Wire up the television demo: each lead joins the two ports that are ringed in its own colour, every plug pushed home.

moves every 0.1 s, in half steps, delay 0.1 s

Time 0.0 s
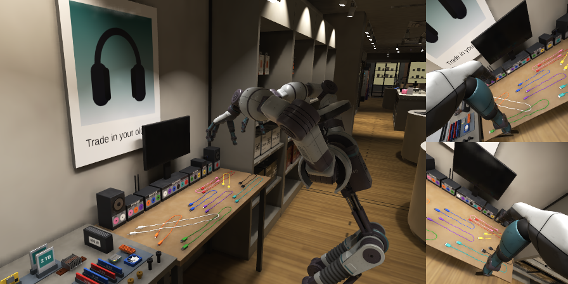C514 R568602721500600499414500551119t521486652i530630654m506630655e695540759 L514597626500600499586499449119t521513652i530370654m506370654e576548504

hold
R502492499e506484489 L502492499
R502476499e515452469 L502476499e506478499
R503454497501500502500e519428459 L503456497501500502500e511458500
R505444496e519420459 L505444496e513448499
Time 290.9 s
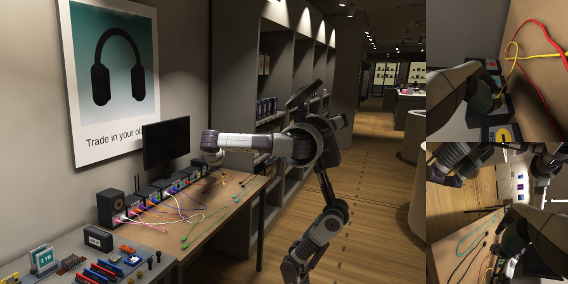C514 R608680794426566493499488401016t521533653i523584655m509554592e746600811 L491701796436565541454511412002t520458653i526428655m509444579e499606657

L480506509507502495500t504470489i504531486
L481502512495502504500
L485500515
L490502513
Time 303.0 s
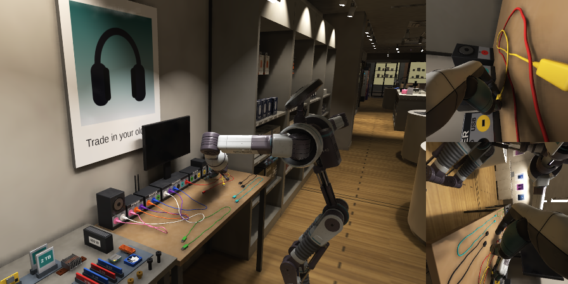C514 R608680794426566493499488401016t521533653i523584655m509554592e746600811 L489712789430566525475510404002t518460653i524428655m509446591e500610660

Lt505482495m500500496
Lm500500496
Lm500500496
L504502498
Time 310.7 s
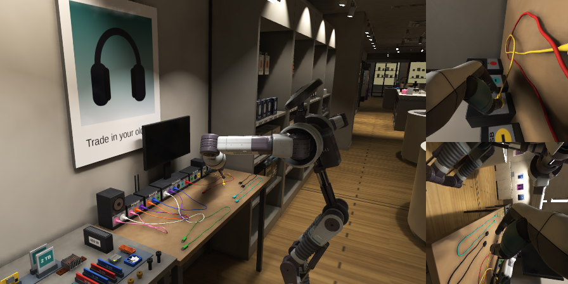C514 R608680794426566493499488401016t521533653i523584655m509554592e746600811 L491702796431557544454513412002t519459653i524429655m509444578e499611655

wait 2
Lt507464485i507534483
L492500506t507463484i507535482
L490500507501504502500t507462484i507536482
L485500505501510502500
L483502507
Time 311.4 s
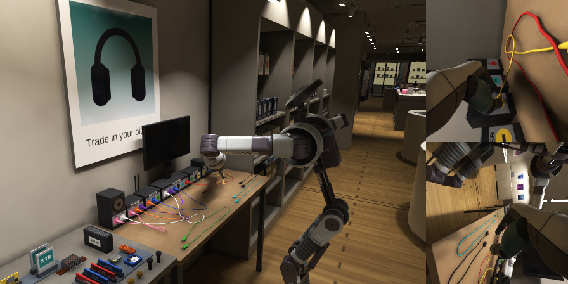C514 R608680794426566493499488401016t521533653i523584655m509554592e746600811 L491702796431557546452513413002t520459653i525429655m509444578e499611655

L483504512502496499500
L485506515502486499500
L484504518500484500500e508488534
L481502517
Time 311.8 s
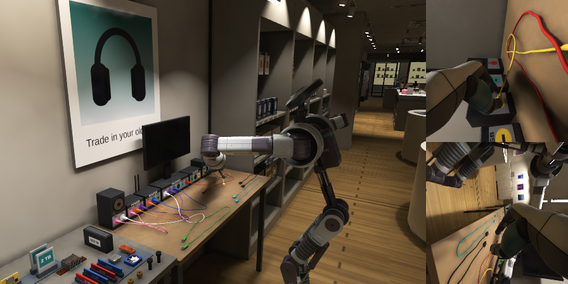C514 R608680793426566493499488401016t521533653i523584655m509554592e746600811 L491702796430557543456513411002t520459653i525429655m509444578e499612656

L479500511501504502500
L475502508501514502500
L475504507501518502500
L476506510
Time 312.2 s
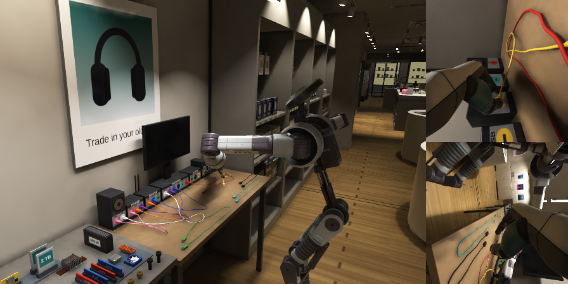C514 R608680793426566493499488401016t521533653i523584655m509554592e746600811 L490701797432557545453513413002t521459653i525430655m509444578e499610656

L479508516501496502500
L482506519502486499500
L481504521502484499500e507492532
L478504520e505494522
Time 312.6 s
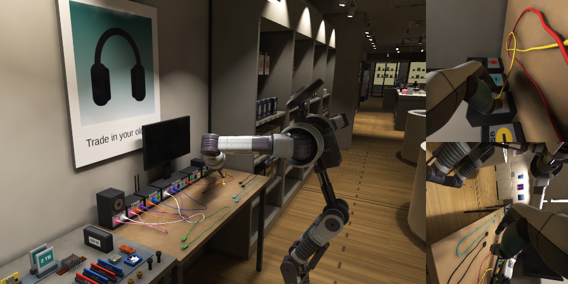C514 R608680793426566493499488401016t521533653i523584655m509554592e746600811 L489702797430557542457513411003t520461653i526432654m509444578e499610658

L474502516501502502500
L472502512501512502500
L470502511501516502500
L469504514
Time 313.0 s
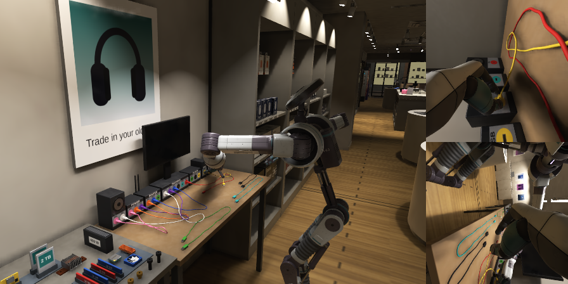C514 R608680793426566493499488401016t521533653i523584655m509554592e746600811 L489702797433558546452513413003t521462653i526432654m509444578e499610656

L470508517501498502500
L472508521501488502500
L471506523503484501500
L495506504500506500500
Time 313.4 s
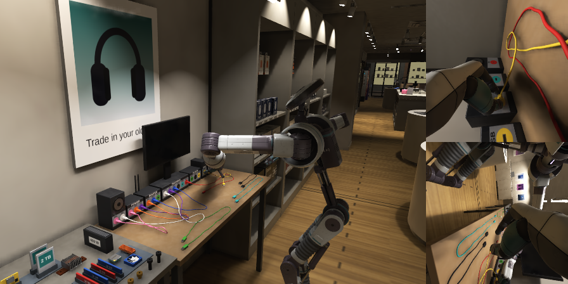C514 R608680793425566493499488401016t521533653i523584655m509554592e746600811 L489702797430558542457513411004t520463654i526433654m509444578e499610658

hold
L493506503
hold
hold
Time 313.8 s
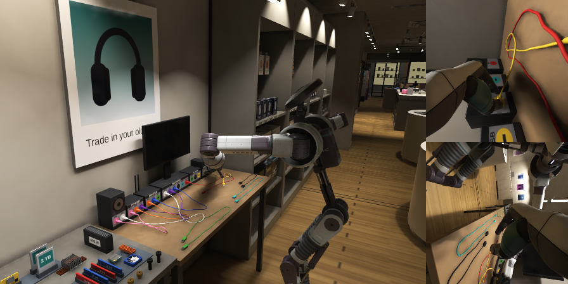C514 R607680794426567493499488401016t521533653i523584655m509554592e746600811 L490702797432558545452513413003t519462653i525432654m509444578e499610656

hold
L497504503
L500504500
L502504499
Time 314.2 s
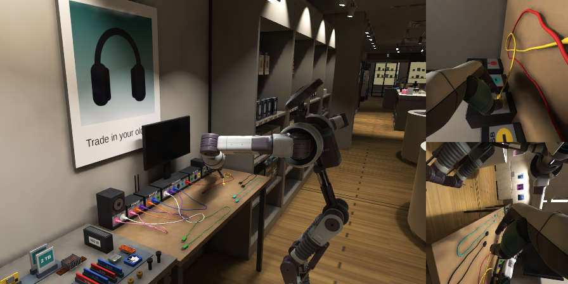C514 R608680794426567493499488401016t521533653i523584655m509554592e746600811 L490702797432558545452513413003t519462653i525432654m509444578e499610656

hold
L501504502
hold
L500500500500500500500
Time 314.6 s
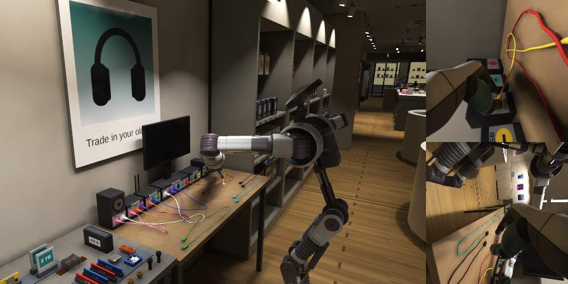C514 R608680794426566493499488401016t521533653i523584655m509554592e746600811 L490702797432557546452513413003t519462653i525432654m509444578e499611655

hold
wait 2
Lt506465487i505529486
L501502502t502485496i502513495
L503504501t500501500i500499500
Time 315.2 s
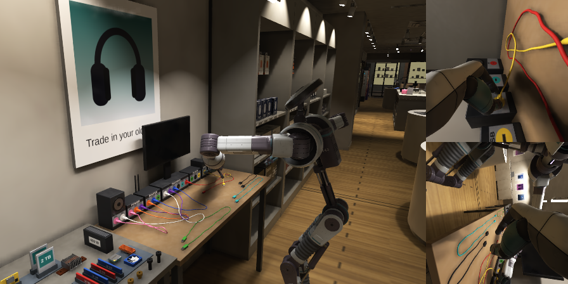C514 R608680794426566493499488401016t521533653i523584655m509554592e746600811 L490702797432557545453513413003t519462653i525432654m509444578e499611655

L503504501499502498500
hold
Lt501500500i500499500
Lt502501500i500498500
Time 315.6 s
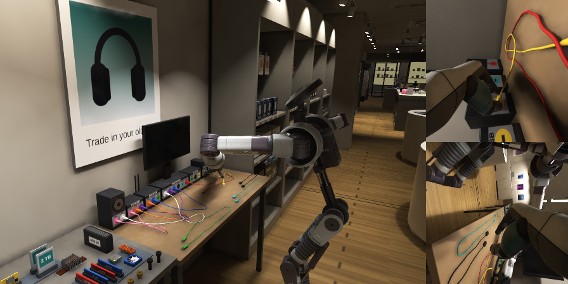C514 R608680794426566493499488401016t521533653i523584655m509554592e746600811 L490702797433558546452513413007t518465654i525430654m509444578e499611655

Lt502504500i499492500m500501503
Lt503506499i498488500m500501507
Lt503505499m500500507
Lt502501500m500500507
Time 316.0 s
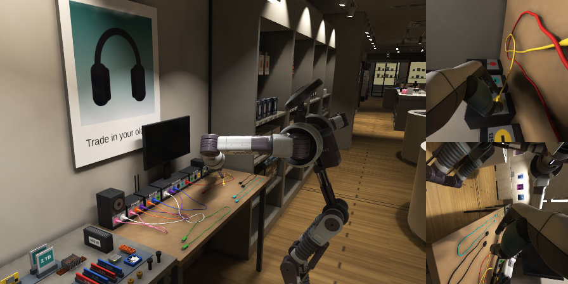C514 R608680794426567493499488401016t521533653i523584655m509554592e746600811 L490703797433558546452513413013t519468654i524424654m509445581e499611655

Lt501498500i499497500m499499505
Lt500497500m499499504
Lm500500503
L500498500m500500503
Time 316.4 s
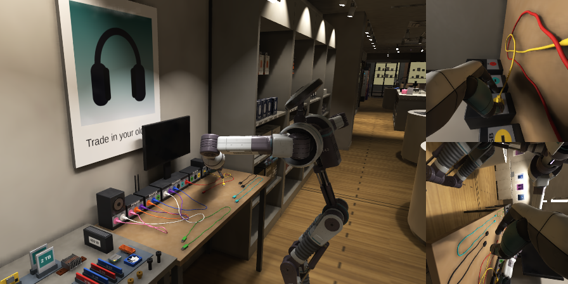C514 R608680794426566493499488401016t521533653i523584655m509554592e746600811 L490702797433558546452513413017t521468653i523417654m508444589e499611655

L508482494500494500500
L519462488499488498500m500500502
L530454483498474496500e506434528
L536460478496460495500m500501502
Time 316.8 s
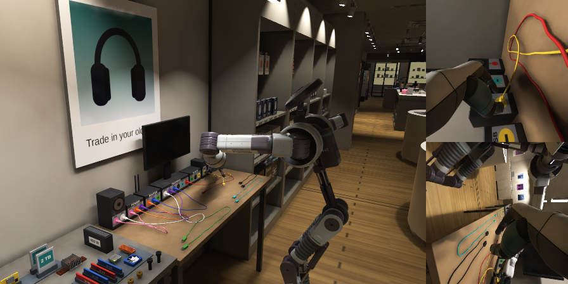C514 R607680794426566493499488401016t521533653i523584655m509554592e746600811 L492699796431558543456513411017t521468653i523416654m509445591e498607655

L537470475496450495500
L535478476497446493500e519476555
L533488475497444493500e522490560
L529488477498444494500e519518555
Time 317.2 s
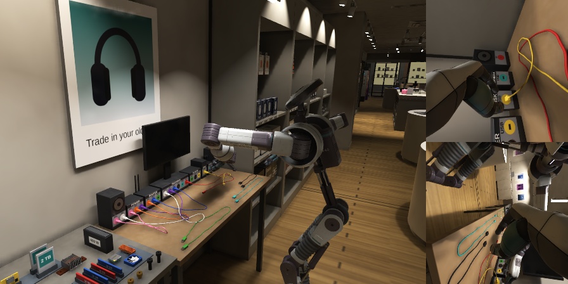C514 R608680794426566493499488401016t521533653i523584655m509554592e746600811 L499692789424562518488513402016t521468653i523416654m509446593e501597665

L527496477497444493500e512554543
L525494478499444494500
L525496478501444493500
L524494481502444495500e526530556
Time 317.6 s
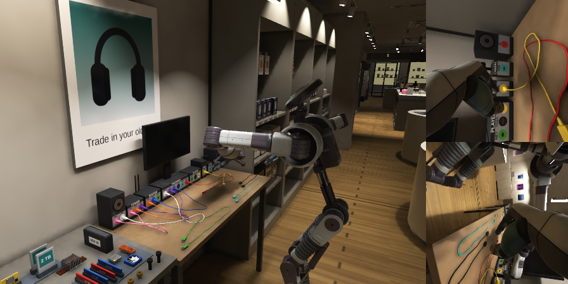C514 R607680794426567493499488401016t521533653i523584655m509554592e746600811 L505690782428567483533512406016t521468653i523416654m509446593e505606676

L524500479500444496500e528532555
L524500479502444495500e530522555
L521502478502444495500e529520551
L519500479503444497500e527528543
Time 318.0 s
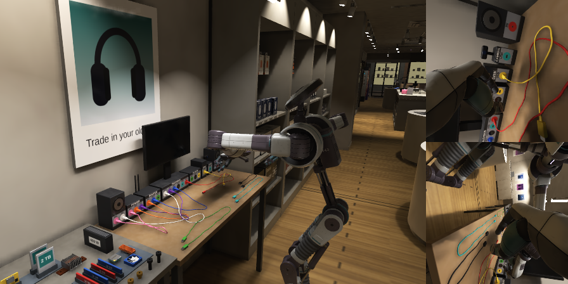C514 R608680794426566493499488401016t521533653i523584655m509554592e746600811 L511689776443571458567511427016t521468653i523416654m509446593e511611686

L520504476503444497500e525534537
L518500477505444496500e524504540
L520508476505444496500e528460549
L518504477506446498500e531432552
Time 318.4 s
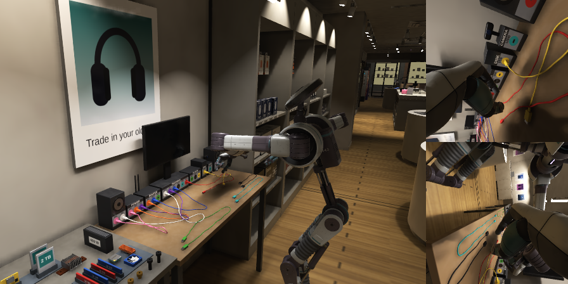C514 R607681794426567493499488401016t521533653i523584655m509554592e746600811 L516690770466574442591510460016t521468653i523416654m509446593e516611695

L516504478504450498500e530438544
L515508480504456498500e522460532
L511512484504466498500e516480521
L508514488504474498500e510492513
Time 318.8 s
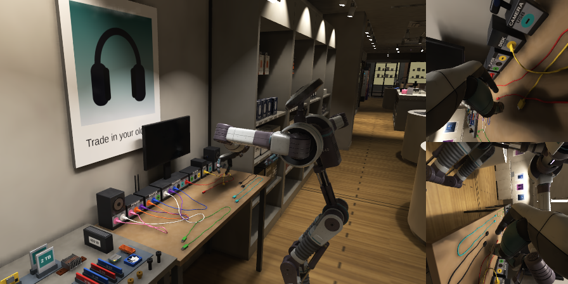C514 R608681794426567493499488401016t521533653i523584655m509554592e746600811 L520691765487576437599511493016t521468653i523416654m509446593e520602702

L504508494502484499500e508496508
hold
L500500500
hold
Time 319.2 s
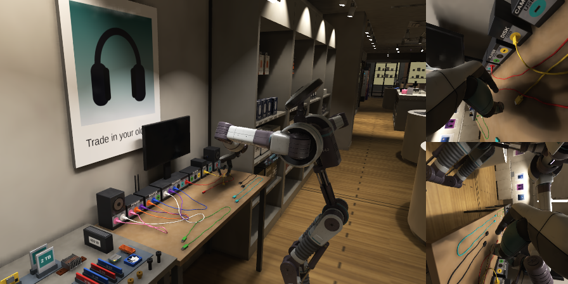C514 R607680794426566493499488401016t521533653i523584655m509554592e746600811 L521693764494577437599511503016t521468653i523416654m509446593e521601702

L500502500
L501512502494500501500t500498500i500501500
L502530504487500501500t501490498i501509498m500500497e524512531
L502546506480500500500t500499500i500501500m500499500e536520543
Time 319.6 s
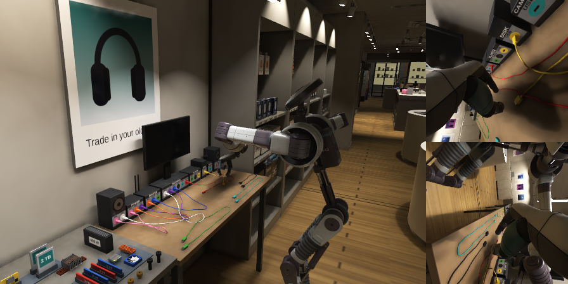C514 R608680794426567493499488401016t521533653i523584655m509554592e746600811 L521695764494575434599511503015t521467653i523417654m509446593e524603705

L503552507478500501500t501493499i501506499m500500499e542528547
L505552507485500500500t499505501i499496501m500500501e535536535
L502546504492500501500m500500501
L500540500
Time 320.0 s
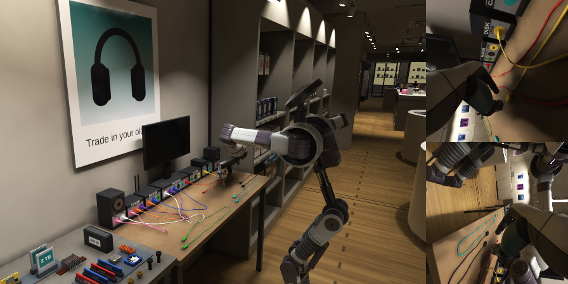C514 R608681794426567493499488401016t521533653i523584655m509554592e746600811 L522704765494567426599511502008t522462652i524421654m509446592e530609712

L501536497
L499526498e498528496
L498518501
L500514500t503500500
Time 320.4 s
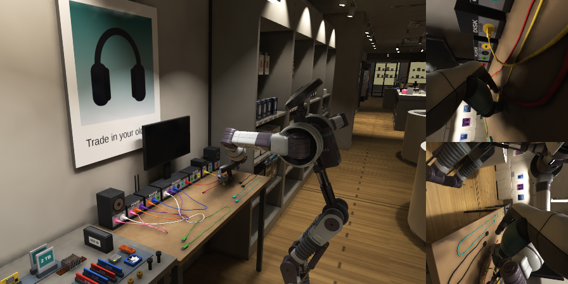C514 R608680794426567493499488401016t521533653i523584655m509554592e746600811 L522711765494565425599511502014t518466653i523418654m509445593e532616713

hold
Lt507501501
Lt509501502
Lt508501502
Lt506498501i500503500
Lt505495500i500504500
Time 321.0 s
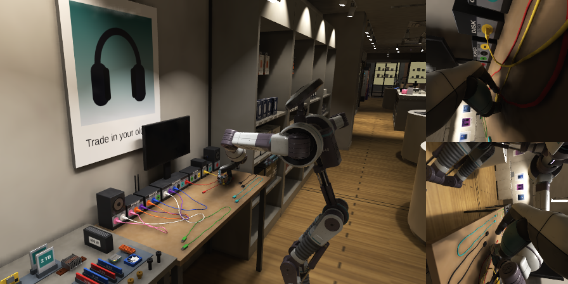C514 R608680794426566493499488401016t521533653i523584655m509554592e746600811 L522711765494565425599511502013t516465653i523417655m509445593e532616713

hold
Lt506495500i501505500
Lt506495500i501505500
Li501506500
Lt505495501i501507500
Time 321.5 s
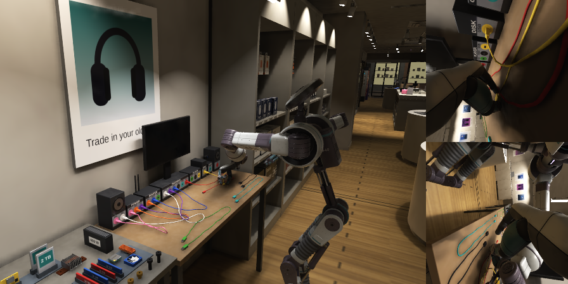C514 R608680794426566493499488401016t521533653i523584655m509554592e746600811 L522711765494565425599511502008t516462653i523421655m509445593e532616713

Li501507500
Lt505495500i501509499
Lt505493500i501510499
Lt505492500i502511499
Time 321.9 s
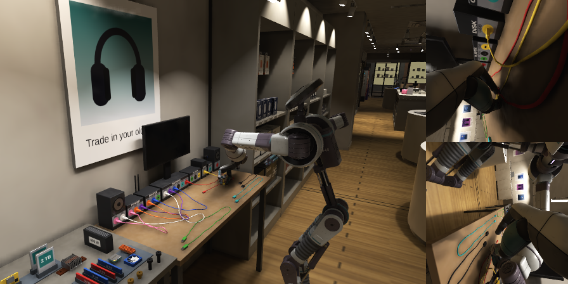C514 R608680794426566493499488401016t521533653i523584655m509554592e746600811 L522711765493565425599512501004t517459653i523423656m509445593e532616713

Lt504497499i501508498
Lt505489497i503516495m500500498
Lt506482495i504523493m500501496
Lt506478494i505526492
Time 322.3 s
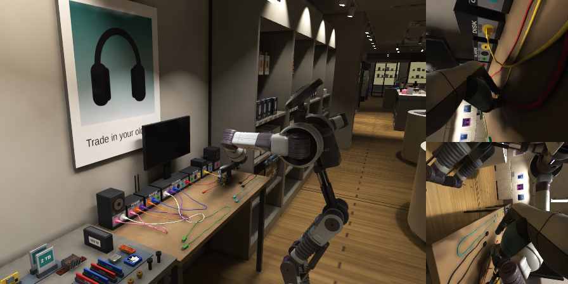C514 R608680794426566493499488401016t521533653i523584655m509554592e746600811 L522711765493565425599512501002t517457653i523424657m509445593e532616713

Lm500500496
Lm500500496
Lm500500496
Lm500500496
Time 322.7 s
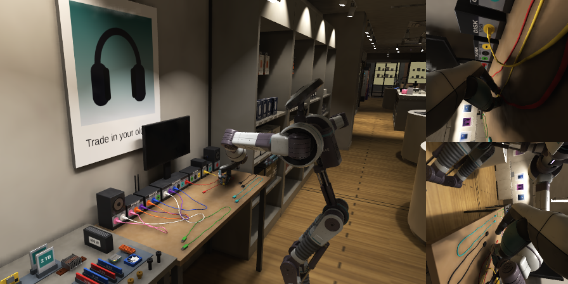C514 R608680794426566493499488401016t521533653i523584655m509554592e746600811 L522711765493565425599513502000t518455654i525425657m509446588e532616713

hold
Lm500500496
L500498491500502496500
L498476481500506496500m500500496e477466482
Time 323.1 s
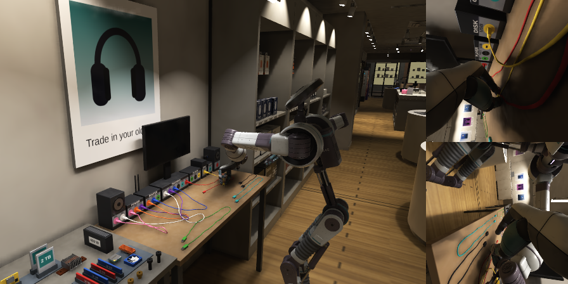C514 R608680794426566493499488401016t521533653i523584655m509554592e746600811 L522711765493565424599513502000t518455654i525425657m509446583e532616714

L493452475501518497500e462448467
L488432472501532497500e453440451
L488438477501544497500t505482494i500523492m500498499e449454443
L486452487500550500500t506483495i500521493m500498499e453468442
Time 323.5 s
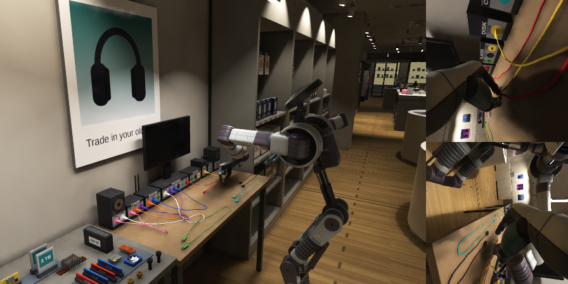C514 R607680794426566492499488401016t521533653i523584655m509554592e746600811 L520702760484565426599512488000t517456654i527427657m509446580e525607707

L485474496500552500500t505485496i500520494e463472451
L481480502500552500500t506482495i502521493e474454461
L483486501500552500500t506480494i503523492
L485492500500554500500t506478493i504524491
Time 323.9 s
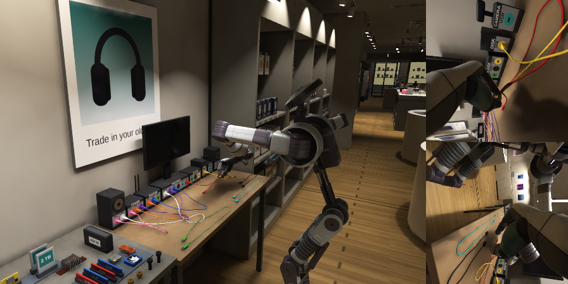C514 R607680794426566493499488401016t521533653i523584655m509554592e746600811 L515694759457566438587512452002t517458654i524427657m509444579e517598696

L482494503500554500500i504523492
L480496504500554500500e463484435
L478500505500552500500e453512416
L476502506501552497500e447528399
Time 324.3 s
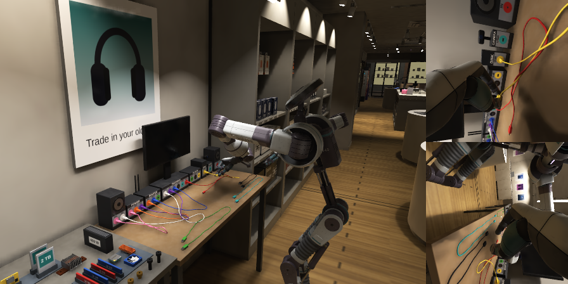C514 R608681794426566493499488401016t521533653i523584655m509554592e746600811 L510692761434565462557511419001t517458654i526428657m509444579e508592681

L475500507502554499500e455522397
L474504505500554500500e462504403
L471504508500554500500e472492410
L472508510502554499500e471510397
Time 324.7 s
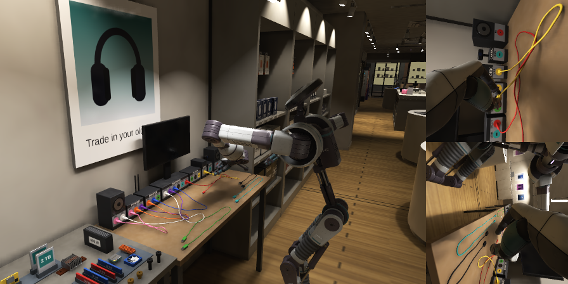C514 R607680794426567493499488401016t521533653i523584655m509554592e746600811 L505693764425565490522510403001t517458654i526428657m509444579e501593662

L464504513502556499500e475512397
L458516509502556499500e481506406
L452516514502552499500
L450516520502550499500
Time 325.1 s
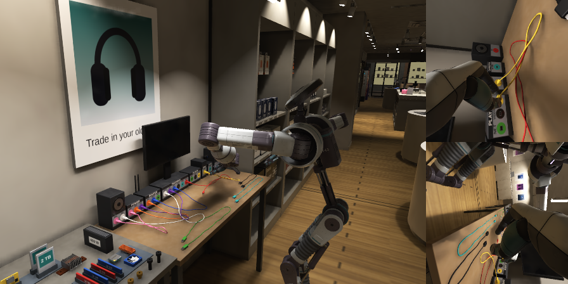C514 R607680794426566493499488401016t521533653i523584655m509554592e746600811 L498695768427565520482510402001t517458654i526428657m509444579e497594644

L449526522499544498500
L445528524499534498500
L450526521499522498500
L461524517
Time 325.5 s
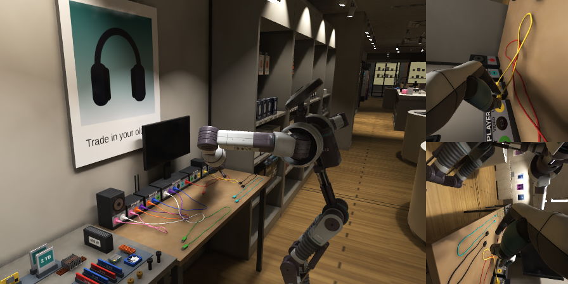C514 R608680794426567493499488401016t521533653i523584655m509554592e746600811 L488699774435565540455510411001t517458654i526428657m509444579e496600637

L478514510502504499500t507479494i502522492
L493506505t506484496i501517495
L498502501t506487497i501514496
hold
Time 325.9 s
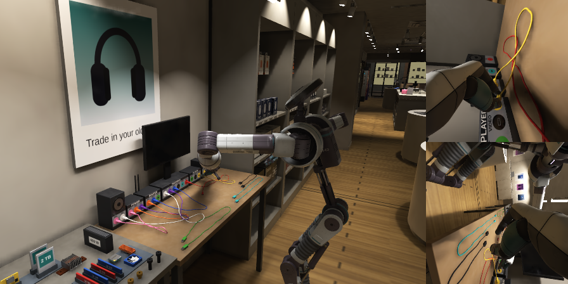C514 R608680794426567493499488401016t521533653i523584655m509554592e746600811 L484702775437565542452510413002t517458654i524427657m509444579e496604637

hold
Lt504486497
L498500501502498499500t503485496i502516495e500496504
L494498502503492497500e500502504
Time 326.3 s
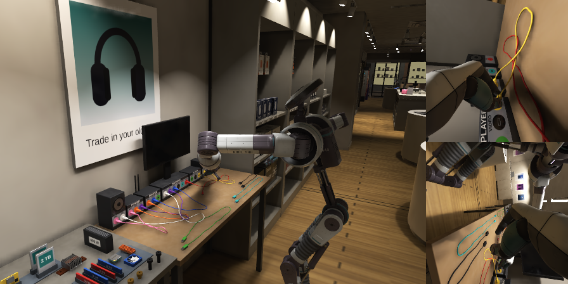C514 R608680794426566493499488401016t521533653i523584655m509554592e746600811 L484702775437565542452510413003t518459655i524427657m509444579e496604637

L493498505505490496500
L495498504
L496500502
L496500500
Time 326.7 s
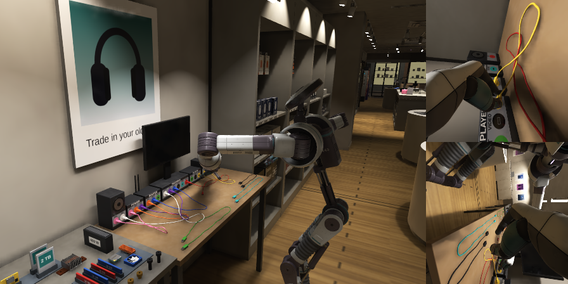C514 R608680794426566493499488401016t521533653i523584655m509554592e746600811 L483702776436566541457514411003t518459655i524428657m509444579e496605637

L495502498
R500500500 L498500501
L500500504
L496500502
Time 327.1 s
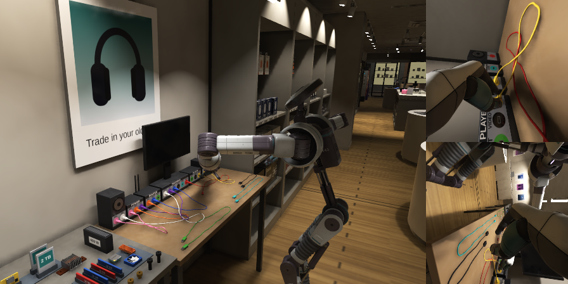C514 R608680794426566493499488401016t521533653i523584655m509554592e746600811 L482702776436566541457514411003t518459655i524428657m509444579e496605637

hold
L494500502t502483495i503516495
L495500504t502481495i503519494
L494500502t503479494i504521493
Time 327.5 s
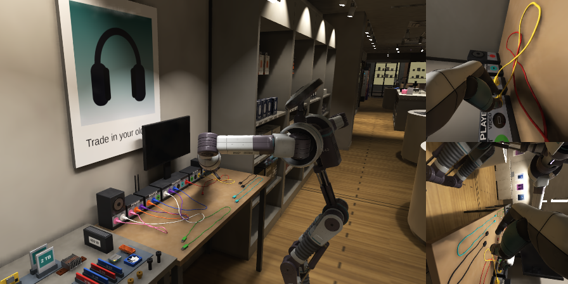C514 R608680794426566493499488401016t521533653i523584655m509554592e746600811 L482702776436566541457514411003t518459654i524428657m509444579e496605637

L492502501t503477493i503523492
L493502505t504475492i504525491
Lt504474491i504526490
L491500504
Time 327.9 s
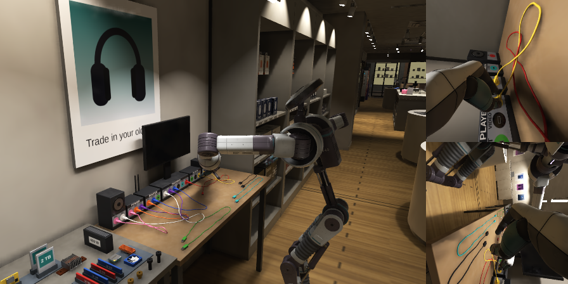C514 R608680794426566493499488401016t521533653i523584655m509554592e746600811 L482702777437566541457514411002t517459654i524429657m509444579e496606637

L490502502
L493502505
L495502509
L498502501500500500500
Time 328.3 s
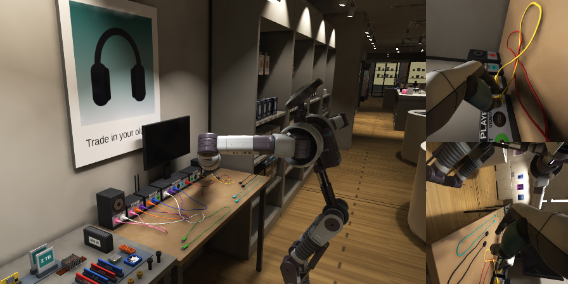C514 R608680794426566493499488401016t521533653i523584655m509554592e746600811 L481702776436566541457514411000t518457654i531429657m509444579e496606637

hold
hold
Lt507475492
hold
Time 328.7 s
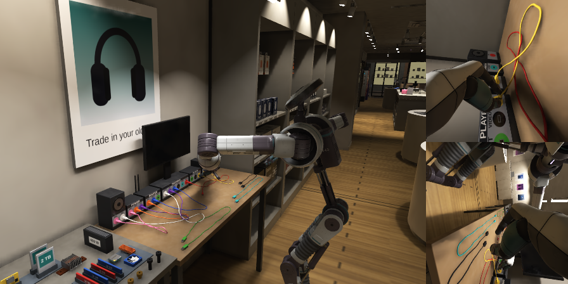C514 R608680794426566493499488401016t521533653i523584655m509554592e746600811 L481702776436566540457514411000t516457653i531430657m509444579e496606637

hold
L499502503
Lt508475492
hold
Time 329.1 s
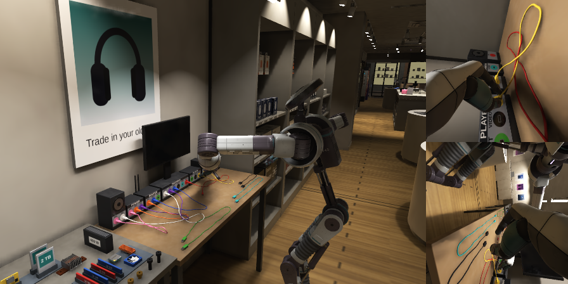C514 R608680794426566493499488401016t521533653i523584655m509554592e746600811 L481702776436566540457514411000t516457654i531430657m509444579e496606637

hold
L501502506
L503502507t509475492
hold
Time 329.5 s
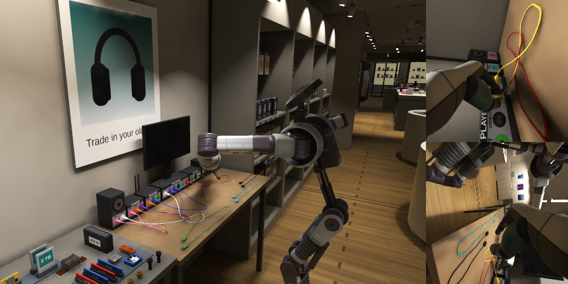C514 R608680794426566493499488401016t521533653i523584655m509554592e746600811 L482702777436566541457514411000t516457654i531430657m509444579e496606637

Lt510481495i496520493
Lt511479494i497522492
Lt511477493i499524491
Lt509473491i504526490
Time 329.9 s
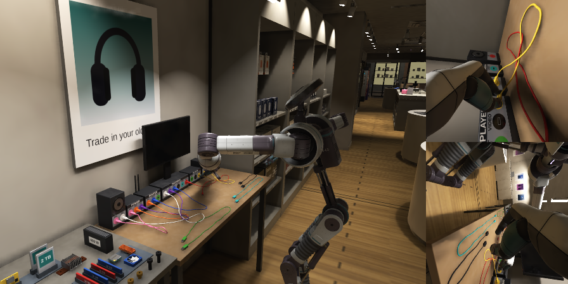C514 R608680794426566493499488401016t521533653i523584655m509554592e746600811 L482702777437566541457514411002t519459654i524428657m509444579e496606637

Lt507473491
L507502495498500501500t506473491
L516502491496500502500
L514500492496500502500t507476493i499523491
